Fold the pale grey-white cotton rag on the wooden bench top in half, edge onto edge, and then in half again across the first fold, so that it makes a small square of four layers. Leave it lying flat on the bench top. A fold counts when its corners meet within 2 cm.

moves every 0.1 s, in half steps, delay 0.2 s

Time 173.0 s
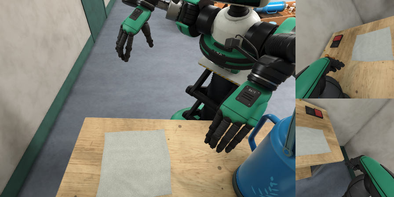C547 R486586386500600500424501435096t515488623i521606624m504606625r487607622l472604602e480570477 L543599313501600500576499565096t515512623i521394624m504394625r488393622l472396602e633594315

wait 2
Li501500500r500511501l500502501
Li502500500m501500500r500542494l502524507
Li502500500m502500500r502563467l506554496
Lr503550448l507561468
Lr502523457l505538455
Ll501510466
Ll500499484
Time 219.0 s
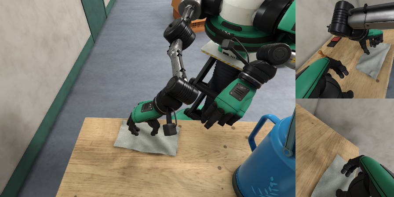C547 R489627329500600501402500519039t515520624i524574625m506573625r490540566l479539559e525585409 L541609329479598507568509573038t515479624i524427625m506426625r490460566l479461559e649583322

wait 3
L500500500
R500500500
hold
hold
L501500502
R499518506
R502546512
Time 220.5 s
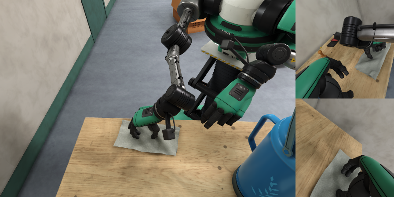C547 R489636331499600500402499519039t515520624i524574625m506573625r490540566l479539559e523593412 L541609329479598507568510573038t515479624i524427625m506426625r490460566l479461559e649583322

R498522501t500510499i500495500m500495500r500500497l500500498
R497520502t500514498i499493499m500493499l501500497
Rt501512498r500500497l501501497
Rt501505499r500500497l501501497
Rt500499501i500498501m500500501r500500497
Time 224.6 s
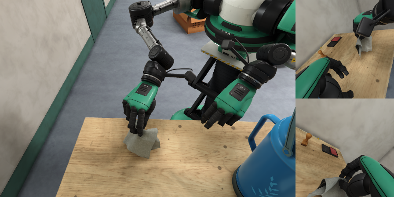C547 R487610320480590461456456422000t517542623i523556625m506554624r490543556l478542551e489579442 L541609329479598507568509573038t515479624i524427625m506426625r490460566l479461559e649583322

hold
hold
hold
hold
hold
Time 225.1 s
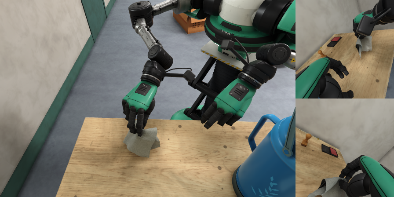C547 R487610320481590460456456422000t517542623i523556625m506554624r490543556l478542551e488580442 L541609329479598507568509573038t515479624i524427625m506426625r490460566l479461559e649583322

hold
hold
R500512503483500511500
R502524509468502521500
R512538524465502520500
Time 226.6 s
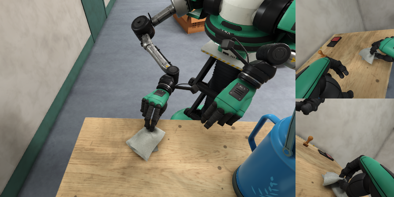C547 R496631336466569436466428440000t517543623i523557625m506554624r490543556l478542551e489604460 L541609329479598507568509573038t515479624i524427625m506426625r490460566l479461559e649583322

hold
hold
hold
R498490494
R494480489
R486462476502500499500
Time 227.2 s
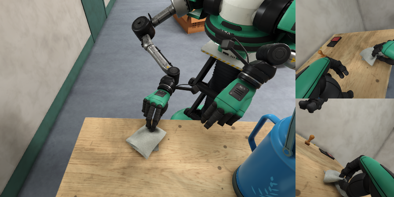C547 R496632337466569437466428440000t517543623i523557625m506554624r490543556l478542551e489604461 L541609329479598507568509573038t515479624i524427625m506426625r490460566l479461559e649583322

R479448461506500498500
R471432444509500495500e491446453
R465430436515500493500
R460428427521498488500
R458432421524498486500
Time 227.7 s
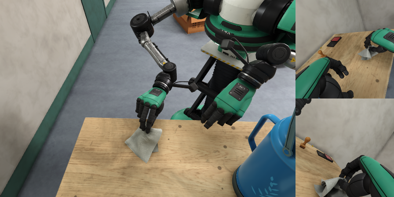C547 R490620326468574441464433436000t517543623i523557625m506554624r490543556l478542551e488595452 L541609329479598507568509573038t515479624i524427625m506426625r490460566l479461559e649583322

R454440417524500486500
R454452414521500488500e540430409
R455468415518500491500
R458482421511500494500
R466496438
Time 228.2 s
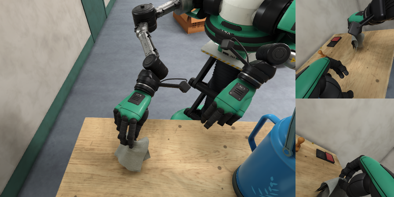C547 R479607306477587456457451424000t517542623i523556625m506554624r490543556l478542551e495577431 L541609329479598507568509573038t515479624i524427625m506426625r490460566l479461559e649583322

R472502456
R483502475
hold
hold
hold
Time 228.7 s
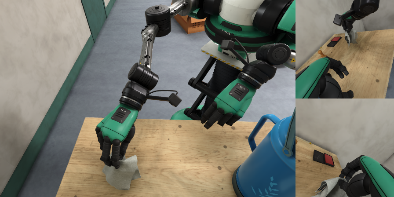C547 R473606296478588458457453423000t517542623i523556625m506554624r490543556l478542551e506576419 L541609329479598507568509573038t515479624i524427625m506426625r490460566l479461559e649583322

hold
hold
hold
hold
hold
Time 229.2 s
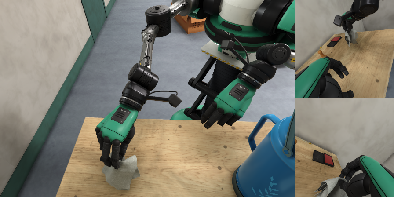C547 R473606296478588458457453423000t517542623i523556625m506554624r490543556l478542551e506576419 L541609329479598507568509573038t515479624i524427625m506426625r490460566l479461559e649583322

hold
hold
hold
hold
hold
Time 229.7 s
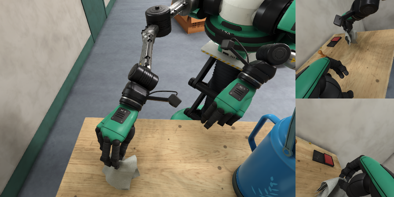C547 R473606296478588458457453423000t517542623i523556625m506554624r490543556l478542551e506576419 L541609329479598507568509573038t515479624i524427625m506426625r490460566l479461559e649583322

R503506508
R507516515498500501500
R512524524494502505500
R518524532489500506500
R525524544486500508500e452528556
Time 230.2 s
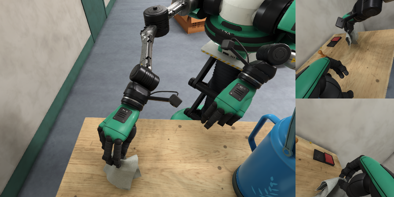C547 R474609299477587457457451424000t517542623i523556625m506554624r490543556l478542551e502578423 L541609329479598507568509573038t515479624i524427625m506426625r490460566l479461559e649583322

R528526552485500510500e455534562
R531528555482500509500e463544563
R530530553482500509500e472550561
R530530553483500508500
R527530547488500507500
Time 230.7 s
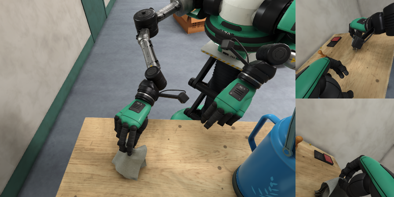C547 R482616312469577444462436433000t517542623i523556625m506554624r490543556l478542551e492588438 L541609329479598507568509573038t515479624i524427625m506426625r490460566l479461559e649583322

R516518530492500503500
hold
hold
hold
hold
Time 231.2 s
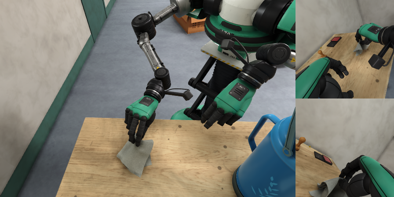C547 R484619317468574440464432436000t517542623i523556625m506554624r490543556l478542551e491594444 L541609329479598507568509573038t515479624i524427625m506426625r490460566l479461559e649583322

R509510518497498502500
R519522536491498505500
R527532550491500505500
R530532553e495528542
R530534553497500502500e494520541
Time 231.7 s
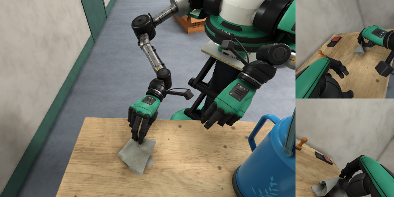C547 R488624324466570437466429439000t517543623i523556625m506554624r490543556l478542551e490599450 L541609329479598507568509573038t515479624i524427625m506426625r490460566l479461559e649583322

R526536548
R522534541
R518528532
R513520523
R508514517
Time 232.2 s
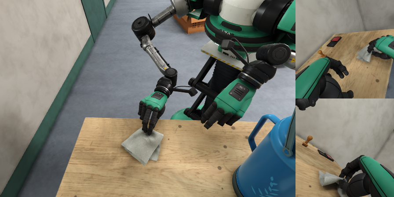C547 R494631334466569436466428440000t517543623i523556625m506554624r490543556l478542551e489604459 L541609329479598507568509573038t515479624i524427625m506426625r490460566l479461559e649583322

R505508509
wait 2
Lt501500500
Lt515494500i501489501m500495502r500500501
Lt541474492i502467497m500479503r499500517l500501504
Lt551453477i503445483m499445495r496473548l496492529
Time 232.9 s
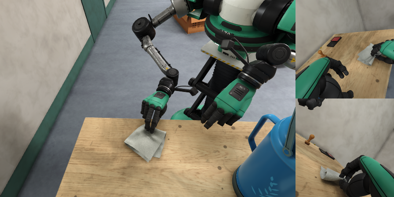C547 R495633336466569436466428440000t517543623i523556625m506554624r490543556l478542551e490605460 L541609329479598507568509573039t519478625i524424626m506425626r490460566l479461559e649583322

Lt535439461i502449476m498432479r492422546l488458544
Lt500439455i501467478m498448475r493403515l477425525
Lt487460469i500485487r496425483l484429499
Lt491484487i500495495m500496496r500476488l494466489
Lt497499501i496509509m500509508r501496497l500489492
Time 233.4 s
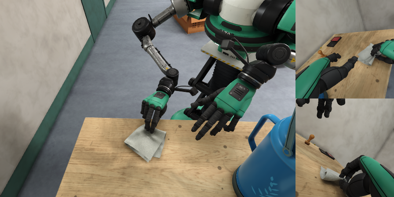C547 R495633336466569436466428440000t517543623i523556625m506554624r490543556l478542551e490605460 L541609329479598507568509573034t566406581i527362602m505352607r482375614l461405603e649583322

Lt498515511i490538525m499548522r501521512l501504503
Lt488529514i491570527m500590502r504570509l507538511
Lt476541508i496578513m501588467r506592474l516572492
Lt470542496i499552501m502554452r506569450l516566465
Lt477529492i500522497r503526455l519531460
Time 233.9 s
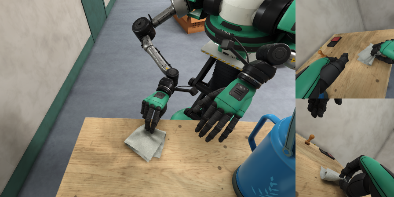C547 R495633336466569436466428440000t517543623i523556625m506554624r490543556l478542551e490605460 L541609329479598507568509573000t546425589i517426629m505440610r487434612l459431603e649583322

Lt486517496i500505499l507505477
Lt494506497r500500494l501500492
L496500498500498500500i500502499m501500496l501500496
L475504492502492503500t498501498i500504499l500500497
L449508481505484506500t499501499m500500497
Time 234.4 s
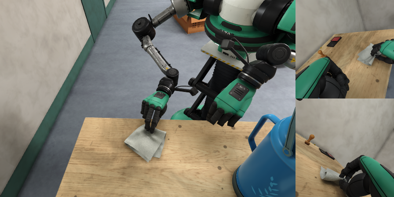C547 R495633336466569436466428440000t517543623i523556625m506554624r490543556l478542551e490605460 L540609329479598507568509573000t522455581i517449626m506456577r490460566l478461561e649583322

R500500500 L424518471507476509500
L407526464507470512500
L402538463507466512500i500501500
L403546465508466514500
L410558467508466514500e416536513
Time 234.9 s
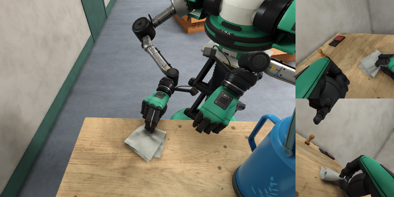C547 R495633336466569437466428439000t517543623i523556625m506554624r490543556l478542551e490605460 L524613323471596507553509584000t521456580i517452625m506456574r490460566l478461560e630592321

L419566470508466514500e427534517
L439564477506472511500
L459554487505480509500
L479530493502488506500
L495512497500494503500
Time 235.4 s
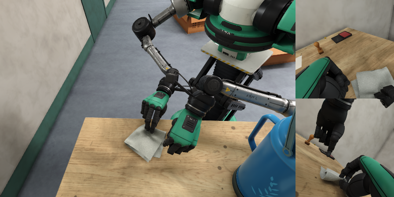C547 R495633336466569437466428439000t517543623i523556625m506554624r490543556l478542551e490605460 L504628316461592505528507596000t521456580i517453624m506456574r490460566l478461560e614600324

hold
hold
hold
L499508498
L497522492
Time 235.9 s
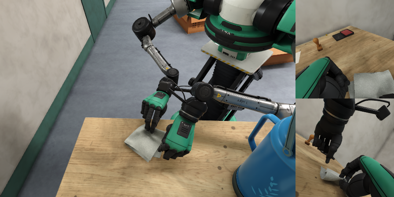C547 R495633336466569436466428440000t517543623i523556625m506554624r490543556l478542551e490605460 L503630315459591504525507597000t521456580i517453624m506456574r490460566l478461560e613601325

L495532491
L495528491
L498520494
L499510498
hold
